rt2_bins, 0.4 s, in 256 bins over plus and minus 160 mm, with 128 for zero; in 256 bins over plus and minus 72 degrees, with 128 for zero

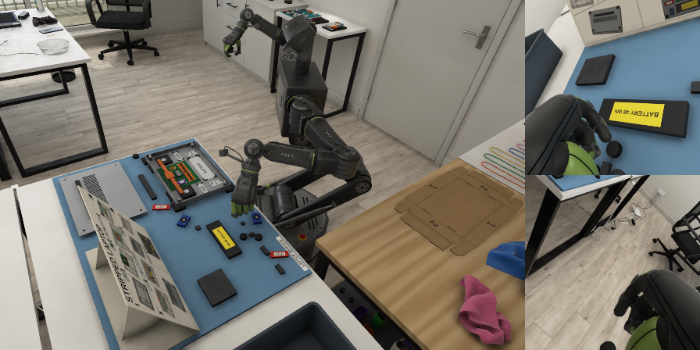R 302 -477 207, 0 0 -100, 77 64 0, 17, tips 17 24 107, 17 70 108, 7 43 74, -10 40 66, -21 39 59. L 288 566 82, 0 0 -100, -32 -95 0, 19, tips 17 -22 107, 17 -68 108, 6 -44 74, -10 -40 66, -21 -39 60. Base. Camera 333 1417 954, -10 -76 -64, -99 7 7

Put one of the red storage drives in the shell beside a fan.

0 128 128 128 128 128 128 208 128 128 128 128 128 128 128 128 128 128 128 128 128 128 128 62 190 127 128 128 151 209 128 127 128 128 127 128 128 128 129 129 128 128 128 128 128 128 128 128
